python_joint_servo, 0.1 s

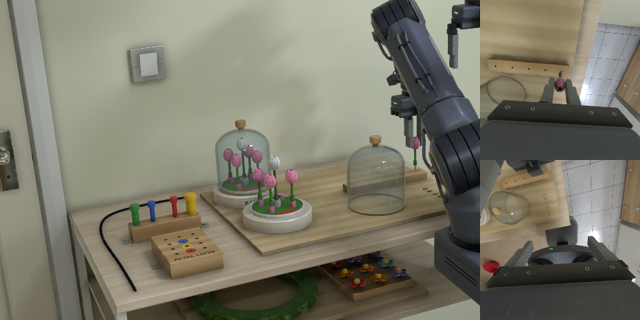R joints 92 -44 99 81 24 93 10, 377 -8 342, 0 0 -100, 0 -100 0, 110. L joints -14 53 10 69 -29 68 40, 567 49 111, 0 0 -100, 12 -99 0, 21. Torso joints 538. Base. Camera -1097 894 673, 93 -22 -30, -25 -97 -7
right.servo_j([1.605, -0.772, 1.736, 1.422, 0.413, 1.628, 0.179])
right.gripper.move(0.110)
left.servo_j([-0.247, 0.934, 0.168, 1.200, -0.502, 1.195, 0.702])
left.gripper.move(0.021)
torso.move(0.538)
base.move(0.000, 0.000, 0.000)

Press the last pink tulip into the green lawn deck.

left.servo_j([-0.187, 0.857, 0.164, 1.256, -0.496, 1.196, 0.640])
left.gripper.move(0.018)
